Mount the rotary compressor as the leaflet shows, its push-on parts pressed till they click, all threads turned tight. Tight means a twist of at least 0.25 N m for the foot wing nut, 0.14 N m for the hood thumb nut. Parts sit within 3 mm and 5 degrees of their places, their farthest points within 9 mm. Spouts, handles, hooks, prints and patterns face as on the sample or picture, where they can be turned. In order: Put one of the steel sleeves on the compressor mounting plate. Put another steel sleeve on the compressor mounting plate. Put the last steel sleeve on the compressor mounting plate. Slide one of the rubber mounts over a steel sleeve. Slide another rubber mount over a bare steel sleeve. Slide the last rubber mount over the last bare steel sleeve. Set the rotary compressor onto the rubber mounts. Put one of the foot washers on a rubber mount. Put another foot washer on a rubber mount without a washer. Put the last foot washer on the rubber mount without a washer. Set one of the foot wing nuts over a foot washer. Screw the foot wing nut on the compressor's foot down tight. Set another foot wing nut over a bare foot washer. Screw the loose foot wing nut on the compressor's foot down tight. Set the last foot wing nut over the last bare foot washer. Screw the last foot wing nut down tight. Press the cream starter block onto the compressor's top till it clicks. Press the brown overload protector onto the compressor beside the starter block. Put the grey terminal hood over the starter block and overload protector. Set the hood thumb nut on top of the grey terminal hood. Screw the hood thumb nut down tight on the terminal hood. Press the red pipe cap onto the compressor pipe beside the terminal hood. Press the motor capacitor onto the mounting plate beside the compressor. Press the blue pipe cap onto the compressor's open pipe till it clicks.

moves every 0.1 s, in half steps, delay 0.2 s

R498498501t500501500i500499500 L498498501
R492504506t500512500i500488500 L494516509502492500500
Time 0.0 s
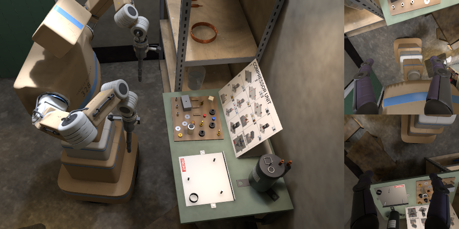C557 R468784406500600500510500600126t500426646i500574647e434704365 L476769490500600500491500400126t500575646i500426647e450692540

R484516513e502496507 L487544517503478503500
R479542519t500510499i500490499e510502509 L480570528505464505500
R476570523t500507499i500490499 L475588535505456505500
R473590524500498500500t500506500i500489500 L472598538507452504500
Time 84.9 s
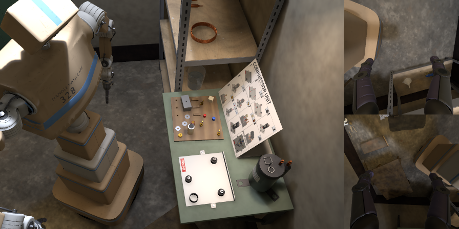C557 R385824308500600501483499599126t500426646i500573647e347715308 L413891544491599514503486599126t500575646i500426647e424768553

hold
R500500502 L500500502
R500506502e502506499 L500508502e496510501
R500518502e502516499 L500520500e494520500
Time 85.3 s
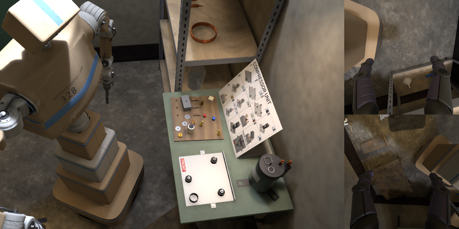C557 R385824308500600501483499599126t500426646i500573647e347715308 L413891544491599514503486599126t500575646i500426647e424768553

R500528502e502528499 L500532500e493532502
R502538500e504538499 L501540502e494542500
R500548502e507544498 L501550502e491548494
R500550500e507544498 L500552502e492550490
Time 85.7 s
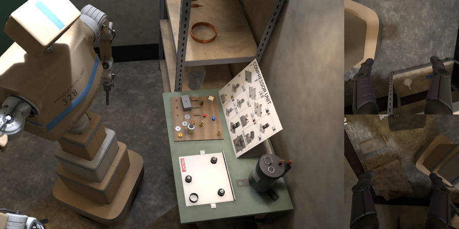C557 R385830308499600501483499599126t500426646i500573647e348720308 L413898544491599514503486599126t500575646i500426647e422775553

R498544501e504540499 L500546500e495546495
R501538502e502538499 L500540500e498540501
R500542502e502542499 L500542502e496544499
R500542502e502542500 L500542502e496542499
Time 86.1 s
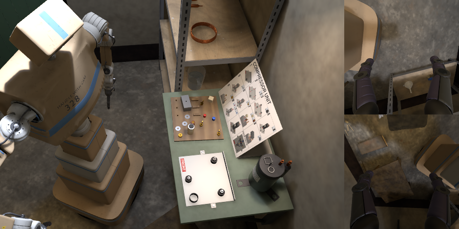C557 R385842308500600501483499599126t500426646i500573647e349729307 L413909544491599514503486599126t500575646i500426647e421785552

R500538502e502538499 L500540502e498540500
R500540502e502540499 L500542500e498542500
R500540502e502542499 L500542500e498544500
R500540500e502542500 L498540501e496542499
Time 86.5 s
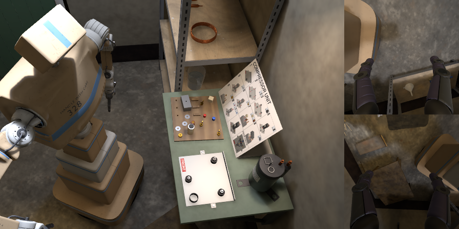C557 R385851308499600501483499599126t500426646i500573647e350738307 L413919544491599514503486599126t500575646i500426647e421794552

R500536502e500538500 L500536502e498538501
R500534502e502536499 L500536500e498538501
R500538502e502538499 L500540500e498542500
R500540500e502540499 L500542500e498542500
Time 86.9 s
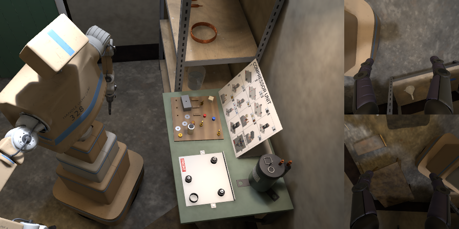C557 R385860308499600501483499599126t500426646i500573647e350746307 L413927544491599514503486599126t500575646i500426647e420802552

R500536500e502538499 L502538500e498540501
R500538502e502538499 L500540500e496542499
R500534502e502536499 L500538502e495540503
R500526502e500528500 L500528502e497532512
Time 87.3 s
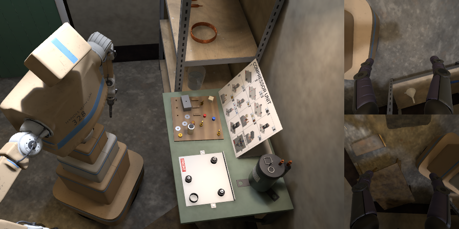C557 R385868308499600501483499599126t500426646i500573647e351755307 L413935544491599514503486599126t500575646i500426647e419811552

R500514502 L502516500e498518510
hold
hold
hold
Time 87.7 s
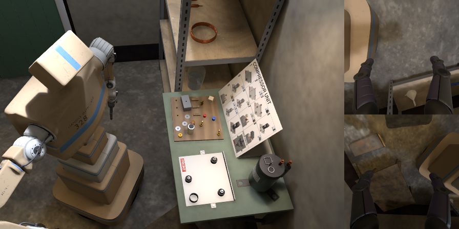C557 R385871308500600501483499599126t500426646i500573647e351758307 L413939544491599514503486599126t500575646i500426647e419816553

hold
hold
R529492509501516496500 L518480486495490495500t500499500i500501500
R561486520503532495500 L535458468490478489500
R583482530506542493500 L544444458487472486500
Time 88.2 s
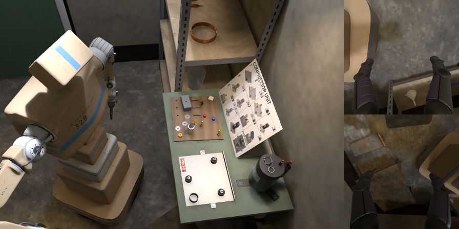C557 R385872308500600501484499599126t500426646i500573647e351759306 L413939543491599514502486599126t500574646i500426647e419815554

R596478537508550492500 L549438453485468486500
R601476540511554490500 L552436449483468485500
R601476540511554490500 L553434447481468485500
R601474540513554491500 L553432447479468486500
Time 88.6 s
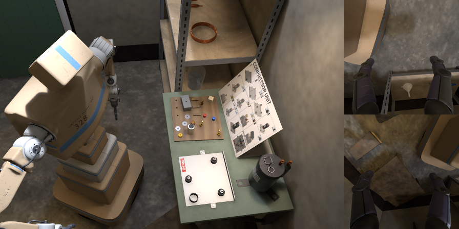C557 R404868314507600505517494598126t500426646i500573647e358766305 L423927534499600504480496598126t500574646i500427647e419807562

R601472540513554489500 L555432446479468486500
R599472540515552489500 L556432444479470486500
R597470539516552487500 L554430444479470486500
R595466541518552488500 L556430444476470488500
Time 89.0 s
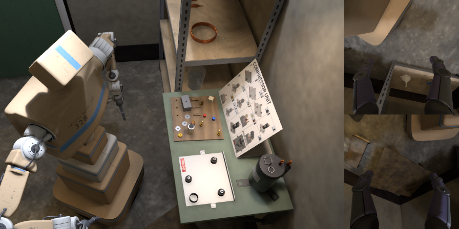C557 R426862323517598509552483583126t500426646i500573647e368775304 L435913522510599491459512590126t500574646i500427647e421800568

R594464543520550487500 L556430442474472487500
R594462545522550485500 L557428438474474487500
R590460544523548483500 L555430440476476488500
R590458544525548482500 L555428438474476487500
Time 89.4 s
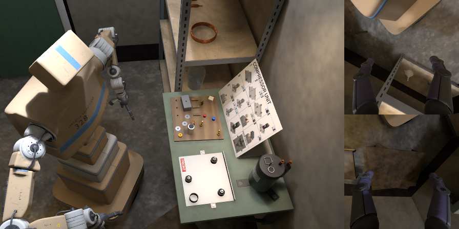C557 R450855333532594515579466551126t500426646i500573647e378780305 L449896507523594476441533574126t500574646i500427647e422795570

R590456544528548480500 L555430438474478487500
R588456545530546481500 L555430438474482487500
R587454547534546482500 L558430436475482485500
R587452547536544480500 L558430436476484488500
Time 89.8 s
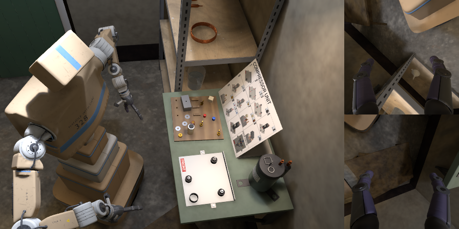C557 R467847341547586518585450518126t500426646i500573647e387785307 L460883495534588466435548559126t500574646i500427647e422796570

R587452547538544481500 L557430438476484488500
R589454546541542484500 L560430437476484490500
R586456545543538486500 L559434439477486492500
R588454545545538487500 L561432437477484494500
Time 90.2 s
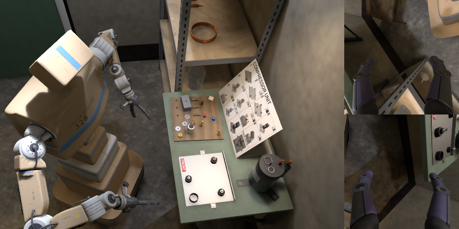C557 R489836352565573522575441471126t500426646i500573647e396791312 L474866480547576456433563538126t500574646i500427647e422802566

R588456545547538487500e547526535 L559432441476484498500
R588456545549536488500 L559432441475484502500
R589456546551534488500 L563432440474482504500
R589456548552530489500 L565432438474482506500
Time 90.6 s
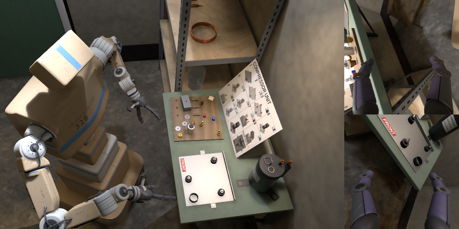C557 R506828360576560525560450438126t500426646i500573647e406796319 L486854468553568450431569521126t500574646i500427647e432810559

R588458545552528489500 L563432440473482510500
R580460541550524490500 L562432442474480514500
R573462537546520489500 L564434444473480516500
R560466532540516490500 L567436447473480516500
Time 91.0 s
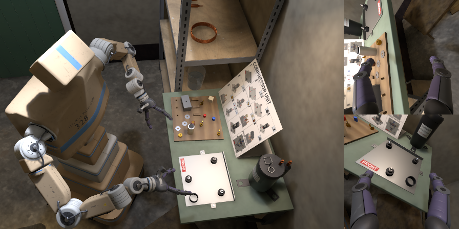C557 R526819370585544527541476412126t500426646i500573647e417802332 L501839454557561446426567498126t500574646i500427647e459808550

R547472526531512491500 L564436444472480520500
R525482515518508494500 L565434440472478520500
R507490504 L563436438472480520500
L560438435472480520500
